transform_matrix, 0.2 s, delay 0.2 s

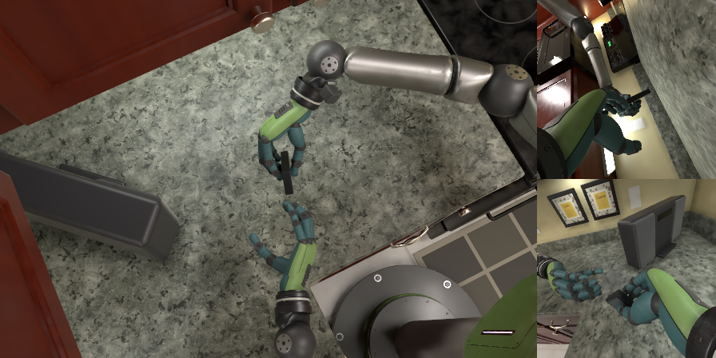R 559 103 1053, -64 39 -66, 52 85 0, 10, tips 16 33 124, 21 59 125, 3 57 126, -13 56 121, -28 54 110. L 499 192 1053, 98 -6 -20, 4 99 -11, 70, tips 15 -5 125, 21 -89 125, 4 -89 125, -12 -90 122, -28 -92 108. Camera 363 323 2127, 19 -17 -97, -68 -74 0
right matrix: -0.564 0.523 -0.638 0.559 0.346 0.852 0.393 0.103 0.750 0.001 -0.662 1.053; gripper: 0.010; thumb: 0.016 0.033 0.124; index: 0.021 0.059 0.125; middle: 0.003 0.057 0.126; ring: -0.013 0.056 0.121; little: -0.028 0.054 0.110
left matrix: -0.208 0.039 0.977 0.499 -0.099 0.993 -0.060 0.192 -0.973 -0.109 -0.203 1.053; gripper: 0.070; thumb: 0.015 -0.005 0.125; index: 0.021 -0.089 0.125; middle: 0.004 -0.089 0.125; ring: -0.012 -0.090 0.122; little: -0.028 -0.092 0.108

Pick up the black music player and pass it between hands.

right matrix: -0.398 0.471 -0.787 0.546 0.170 0.881 0.441 0.098 0.901 0.042 -0.431 1.080; gripper: 0.000; thumb: 0.016 0.055 0.116; index: 0.021 0.046 0.120; middle: 0.004 0.050 0.123; ring: -0.013 0.055 0.120; little: -0.027 0.054 0.110
left matrix: -0.134 0.198 0.971 0.481 -0.041 0.978 -0.205 0.143 -0.990 -0.067 -0.122 1.045; gripper: 0.069; thumb: 0.015 -0.004 0.125; index: 0.021 -0.089 0.126; little: -0.027 -0.092 0.108
